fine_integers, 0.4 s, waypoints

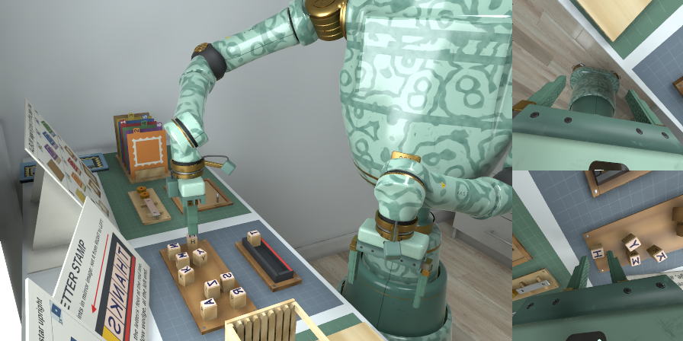R 410 -368 845, 0 1 -100, 61 79 1, 33. L 345 42 819, 0 0 -100, 0 -100 0, 110. Base. Camera 1010 177 1315, -78 -49 -39, -54 84 2
40959,-36825,84543,-10194,-29667,-155,3311,34512,4227,81905,-31410,2,30,11000,0,0,0

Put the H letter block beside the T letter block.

40790,-36732,81793,-10220,-29661,-146,3311,34530,4222,81901,-31411,2,33,11000,15,-8,1
